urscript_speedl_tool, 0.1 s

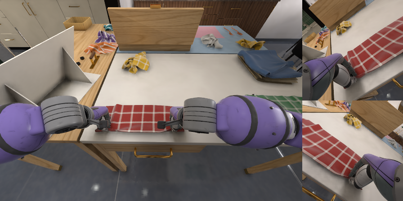R 90 429 215, 0 99 -15, 0 15 99, 0, tips 15 43 122, 21 56 125, 4 54 123, -12 51 122. L -181 428 216, 0 99 -16, 0 -16 -99, 0, tips 16 -44 122, 22 -56 125, 4 -54 125, -13 -50 122. Base. Head 0 50. Camera 1249, 0 77 64, 100 0 0

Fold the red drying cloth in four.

speedl(in_tool([0.000, 0.000, 0.000, 0.00, 0.00, 0.00]), a=5) # right
rq_move(255) # right
set_thumb([0.000, 0.000, 0.000]) # right
set_index([0.000, 0.000, 0.000]) # right
set_middle([0.000, 0.000, 0.000]) # right
set_ring([0.000, 0.000, 0.000]) # right
speedl(in_tool([-0.001, 0.010, 0.001, 0.00, 0.00, 0.00]), a=5) # left
rq_move(255) # left
set_thumb([0.000, 0.000, 0.000]) # left
set_index([0.000, 0.000, 0.000]) # left
set_middle([0.000, 0.000, 0.000]) # left
set_ring([0.000, 0.000, 0.000]) # left
set_base([0.000, 0.000, 0.00])
set_head([0.00, 0.00])
